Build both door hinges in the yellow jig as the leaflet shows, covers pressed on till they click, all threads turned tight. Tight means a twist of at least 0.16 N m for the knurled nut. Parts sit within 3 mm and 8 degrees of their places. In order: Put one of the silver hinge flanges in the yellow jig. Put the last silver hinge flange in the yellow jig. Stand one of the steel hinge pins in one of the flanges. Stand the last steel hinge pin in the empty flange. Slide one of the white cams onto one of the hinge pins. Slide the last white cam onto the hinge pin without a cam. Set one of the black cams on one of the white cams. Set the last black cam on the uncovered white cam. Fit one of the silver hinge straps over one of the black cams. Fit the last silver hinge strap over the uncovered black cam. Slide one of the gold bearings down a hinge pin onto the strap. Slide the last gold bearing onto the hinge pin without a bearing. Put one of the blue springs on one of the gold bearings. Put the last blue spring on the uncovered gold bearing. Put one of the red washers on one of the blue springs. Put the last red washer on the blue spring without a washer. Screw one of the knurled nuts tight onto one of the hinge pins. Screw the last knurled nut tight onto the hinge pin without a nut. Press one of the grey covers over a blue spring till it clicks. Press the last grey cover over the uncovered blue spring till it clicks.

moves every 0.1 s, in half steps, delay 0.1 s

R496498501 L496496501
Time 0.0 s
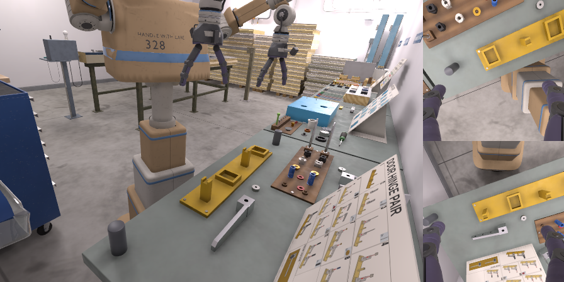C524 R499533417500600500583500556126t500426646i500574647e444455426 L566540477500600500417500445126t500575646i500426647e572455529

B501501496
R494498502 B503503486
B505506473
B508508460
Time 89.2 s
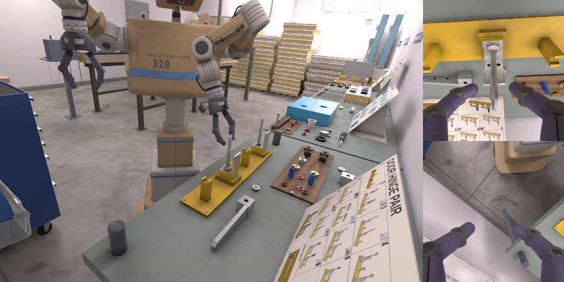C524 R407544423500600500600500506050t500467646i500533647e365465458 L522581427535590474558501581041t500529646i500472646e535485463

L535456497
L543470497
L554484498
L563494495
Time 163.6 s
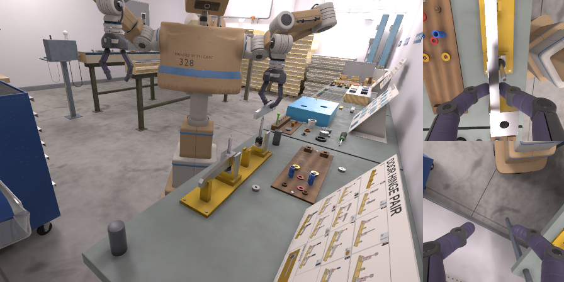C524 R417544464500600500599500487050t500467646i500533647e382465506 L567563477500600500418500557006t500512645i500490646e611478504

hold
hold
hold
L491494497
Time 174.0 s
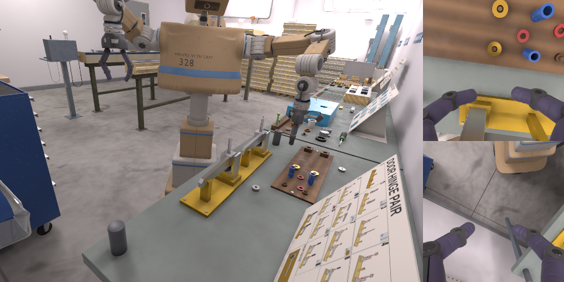C524 R417544464500600500599500487050t500467646i500533647e382465506 L592596456500600501462501408040t500529631i500473630e615500497

L519520494498472501500t500500498
L517518495500476500500t500497495i500497501e501528496
L515518495500478500500e501524496
L513518496500484500500t500498498
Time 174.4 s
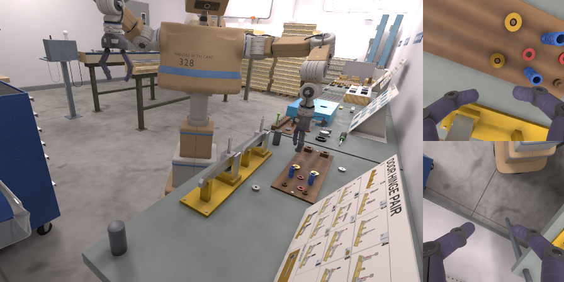C524 R417544464500600500599500487050t500467646i500533647e382465506 L597601454500600500483500401040t500530632i500474630e615505497

L511518496497490499500t500498499
L510516499
L508516499t500499500
L508516499
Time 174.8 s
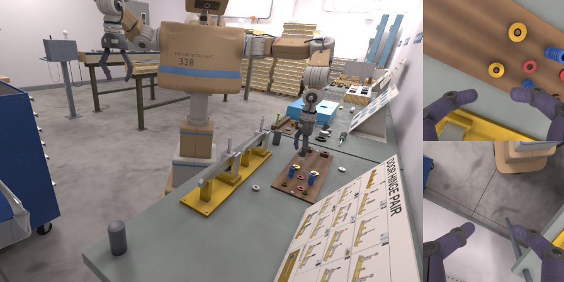C524 R417544464500600500599500487050t500467646i500533647e382465506 L599605452500600500492500400038t500528630i500473630e615508497

L504516499
L502514499500500500500
L501512502
L501510502
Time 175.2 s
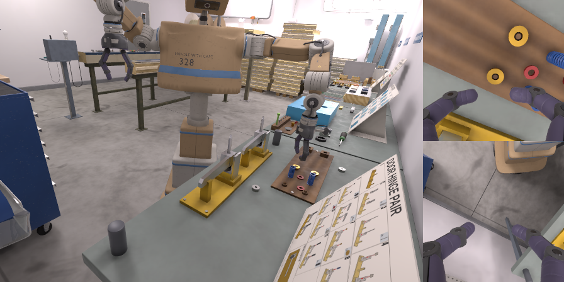C524 R417544464500600500599500487050t500467646i500533647e382465506 L601609452500600500492500400038t500528630i500473630e615510496

L499508503
hold
hold
hold
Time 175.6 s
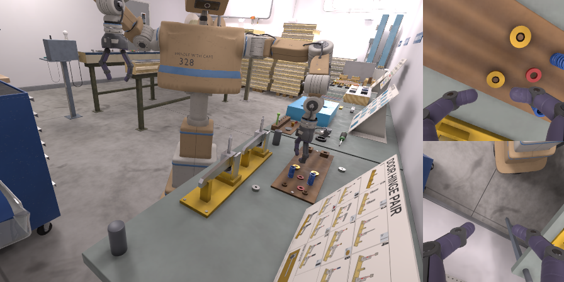C524 R417544464500600500599500487050t500467646i500533647e382465506 L601611452500600500492500400038t500528630i500473630e614511495

L498508501
L498520501
L496528501
L496528501
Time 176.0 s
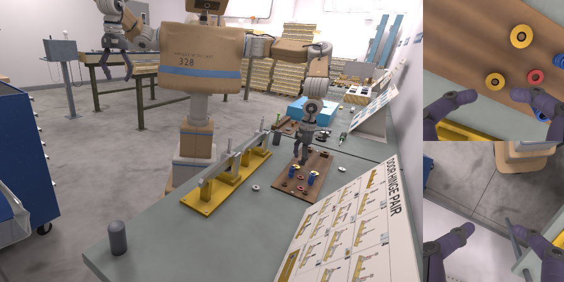C524 R417544464500600500599500487050t500467646i500533647e382465506 L601615452500600500492500400038t500528630i500473630e614513495

L498526501
L498522501
L499516503
L499510503
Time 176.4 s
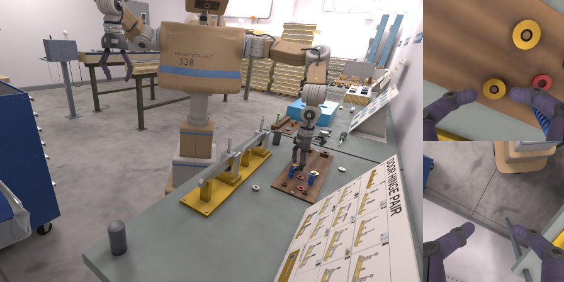C524 R417544464500600500599500487050t500467646i500533647e382465506 L600620451500600500492500400038t500528630i500473630e612516493

hold
hold
hold
Lt500488500i500512500
hold
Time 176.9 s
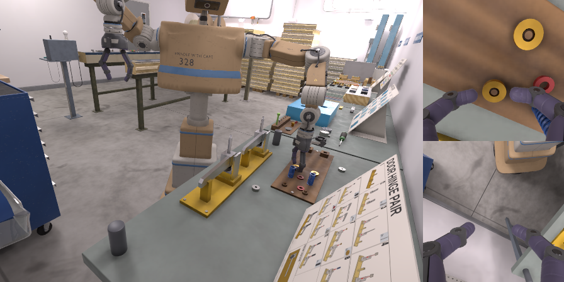C524 R417544464500600500599500487050t500467646i500533647e382465506 L600622451500600500492500400038t500527630i500473630e612517493

Li500511500
Lt500503499i500501498
Lt500501498i500504497
hold
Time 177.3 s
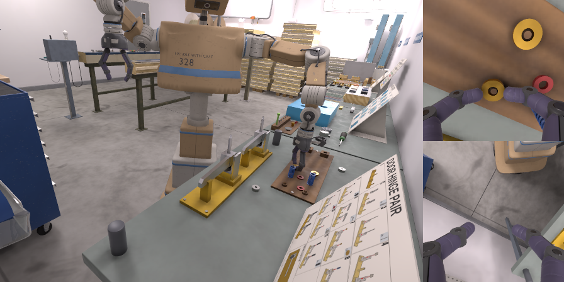C524 R417544464500600500599500487050t500467646i500533647e382465506 L600621451500600500492500400025t500521630i500480631e612517493

L501492502t500497499i500505498
L499482503
L499470503
L499464503t500498499i500503499
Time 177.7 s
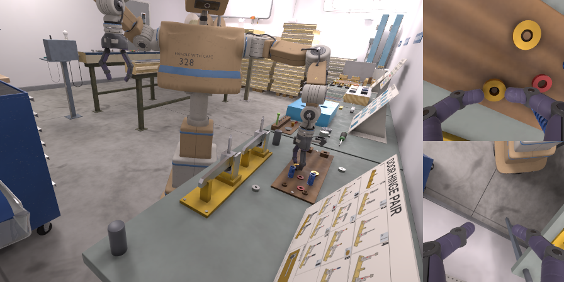C524 R417544464500600500599500487050t500467646i500533647e382465506 L600620451500600500492500400024t500522630i500481630e612516493

L497456503i500503500
L497446503
L490436509500502500500
L481432519
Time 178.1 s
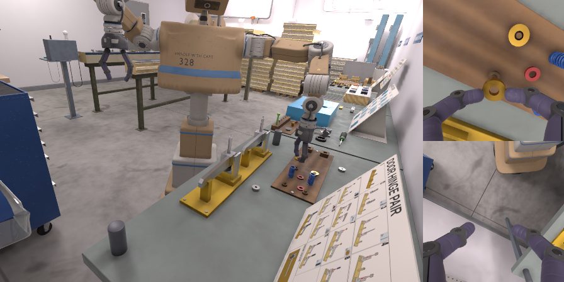C524 R417544464500600500599500487050t500467646i500533647e382465506 L600610452500600500492500400024t500521630i500481631e614512495

L469428529500504500500t500497499i500504498
L457428537500506500500i500505498
L447424544502508499500e504460511
L437422552502510499500t500496499i500506497e501456510
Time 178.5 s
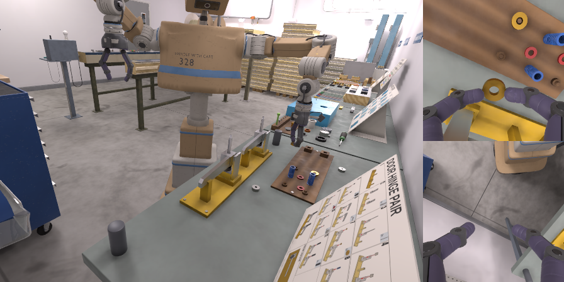C524 R417544464500600500599500487050t500467646i500533647e382465506 L593596457500600498488498401024t500521630i500481631e618505500

L427418561502512499500i500507497e494446506
L422418565503512501500e484440501
L422422565503512501500t500496498e477432499
L427430561503510501500e472438496
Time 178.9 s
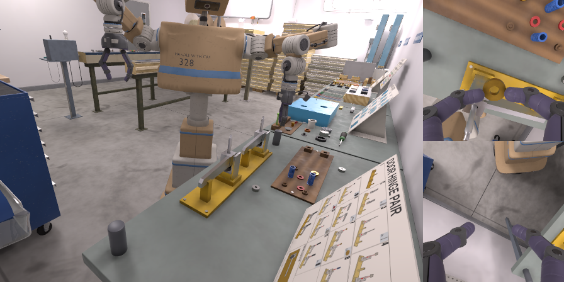C524 R417544464500600500599500487050t500467646i500533647e382465506 L579579469500600498480498402024t500521631i500481631e618494503

L432440557502508499500e467436496
L442456550504506501500e467448494
L453474542504504501500
L462492533
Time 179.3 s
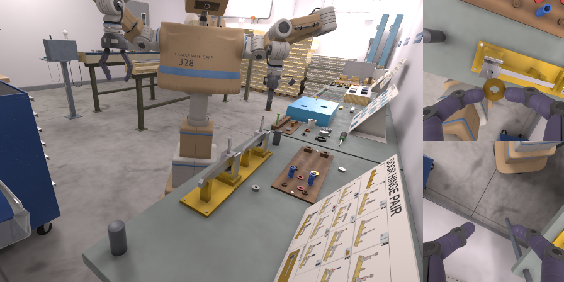C524 R417544464500600500599500487050t500467646i500533647e382465506 L566568480500600498475498403024t500521630i500481631e612481503

L476508522
L487520512t500497498i500504498
L494520506i500503498
hold
